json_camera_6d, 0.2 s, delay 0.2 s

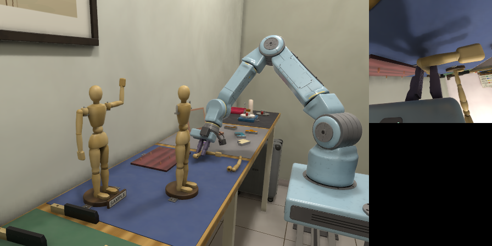R 70 117 1069, -36 90 -25, 79 15 -60, 14. Base. Camera 1223, 2 -97 -24
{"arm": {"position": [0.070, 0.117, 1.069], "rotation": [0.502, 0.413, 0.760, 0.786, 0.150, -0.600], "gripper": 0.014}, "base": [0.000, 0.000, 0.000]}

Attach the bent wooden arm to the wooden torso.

{"arm": {"position": [0.061, 0.074, 1.032], "rotation": [0.597, 0.386, 0.703, 0.782, -0.086, -0.617], "gripper": 0.000}, "base": [0.000, 0.000, 0.000]}
